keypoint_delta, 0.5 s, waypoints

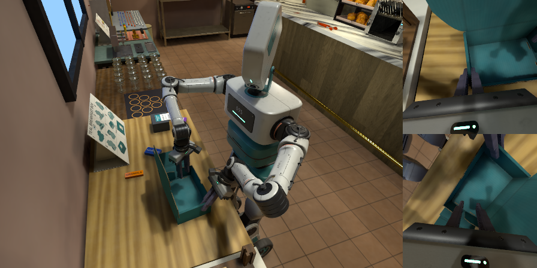R -84 888 778, 0 100 0, -62 0 -78, 37. L 12 948 627, -52 83 -23, -40 0 92, 10. Base. Camera 1008, 0 64 77, 100 0 0

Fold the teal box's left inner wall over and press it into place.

R518498451479501494525501507 L498502500503500494499500502
